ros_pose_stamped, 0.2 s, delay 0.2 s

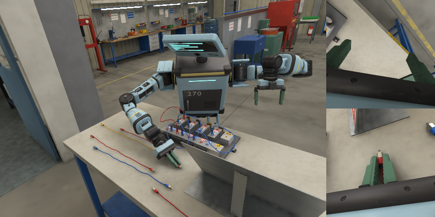R 645 -138 15, 55 66 -50, 77 -63 2, 11. L 371 336 207, 20 0 -98, 0 100 0, 110. Base. Camera 1347 -41 686, -88 -17 -45, -14 99 -10
right_pose: {position: {x: 0.6449, y: -0.1376, z: 0.0148}, orientation: {x: -0.782, y: -0.374, z: -0.454, w: 0.207}}
right_gripper: {position: 0.0106}
left_pose: {position: {x: 0.3713, y: 0.3357, z: 0.2075}, orientation: {x: 0.000, y: 0.995, z: 0.002, w: 0.098}}
left_gripper: {position: 0.1100}
base: {forward: 0.0000, left: 0.0000, turn_left: 0.000}

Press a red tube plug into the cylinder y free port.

right_pose: {position: {x: 0.6429, y: -0.1371, z: 0.0289}, orientation: {x: -0.783, y: -0.375, z: -0.451, w: 0.206}}
right_gripper: {position: 0.0005}
left_pose: {position: {x: 0.3717, y: 0.3356, z: 0.2075}, orientation: {x: 0.000, y: 0.995, z: 0.002, w: 0.098}}
base: {forward: 0.0001, left: 0.0000, turn_left: 0.000}
